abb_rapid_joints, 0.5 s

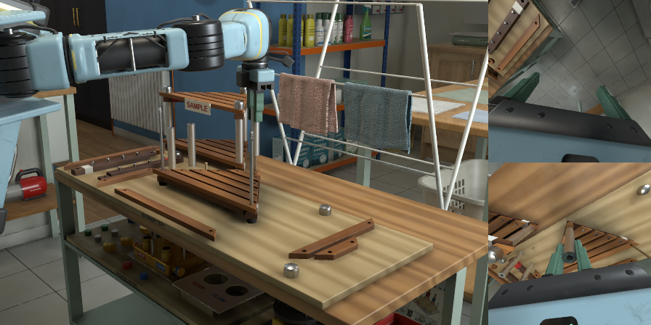R joints 114 33 -94 59 -86 91 47, 628 -306 200, 0 0 -100, -37 -93 0, 21. L joints 129 71 -95 115 101 -100 74, 409 368 273, 0 1 -100, -50 87 0, 110. Torso joints 462. Base. Camera -451 -1232 510, 71 64 -29, 67 -75 0
T_ROB_R: MoveAbsJ [114.1,33.4,-94.1,58.8,-85.9,90.8,46.9], vmax, fine, tool0;
T_ROB_R: g_MoveTo 21.3;
T_ROB_L: MoveAbsJ [128.8,71.2,-94.7,115.0,101.2,-99.9,74.5], vmax, fine, tool0;
T_ROB_L: g_MoveTo 110.0;
Set_torso [462.2];
Set_base [0.0,0.0,0.0];

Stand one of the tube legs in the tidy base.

T_ROB_R: MoveAbsJ [110.1,33.5,-94.7,59.1,-87.3,86.4,47.0], vmax, fine, tool0;
T_ROB_R: g_MoveTo 0.2;
